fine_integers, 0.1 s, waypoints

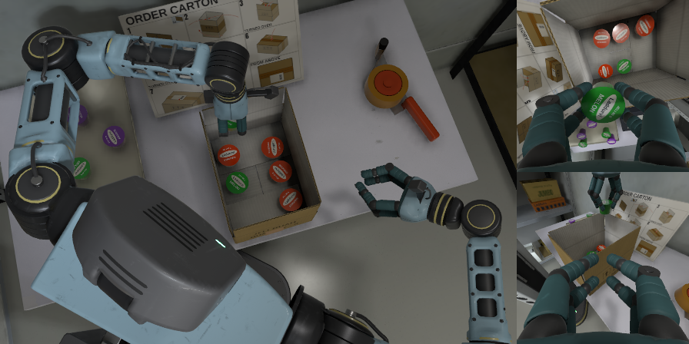R 388 -205 291, 0 91 -41, 100 0 0, 10, tips 19 -13 132, 19 13 131, -19 13 131, -19 -13 131. L 398 106 281, -1 1 -100, -87 -50 1, 28, tips 19 23 130, 19 -22 130, -19 -25 131, -19 26 131. Base. Camera 85 -115 1250, 23 12 -97, 45 -89 0
38779,-20455,29060,-15120,-15160,-9768,953,1905,-1293,13151,1857,1280,13099,-1857,1263,13127,-1857,-1342,13127,39827,10558,28060,27188,-15735,-188,2813,1891,2261,13030,1857,-2172,13010,-1857,-2534,13088,-1857,2639,13068,0,0,0

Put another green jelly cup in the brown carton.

38754,-20493,29067,-15113,-15161,-9776,985,1902,-1312,13157,1857,1301,13141,-1857,1297,13138,-1857,-1353,13123,40989,7859,25063,28321,-13636,28,1324,1890,2154,13023,1857,-1967,12910,-1857,-1721,12869,-1857,1827,12861,-1,-23,-2
